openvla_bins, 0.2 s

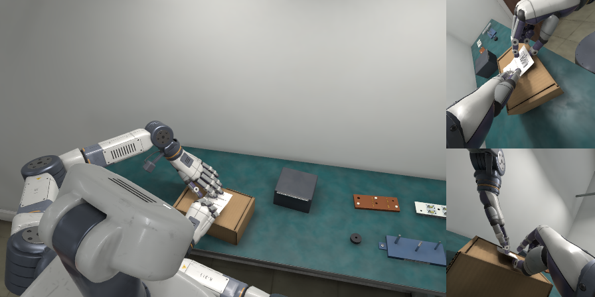R -47 177 1144, 37 -10 92, 36 -90 -25, 8, tips 15 29 125, 16 61 126, 7 43 69, -10 41 62, -21 39 57. L -113 124 1243, -9 63 77, -93 -32 16, 31, tips 55 -103 75, 27 -143 97, 6 -155 99, -18 -145 98, -40 -123 85. Camera 1028, -3 -71 -70

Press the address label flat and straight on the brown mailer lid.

125 131 125 128 128 128 23 128 129 127 128 128 128 127 128 129 128 128 129 128 127 129 128 129 128 128 128 128 76 128 128 128 128 128 128 128 127 127 128 128 128 128 128 128
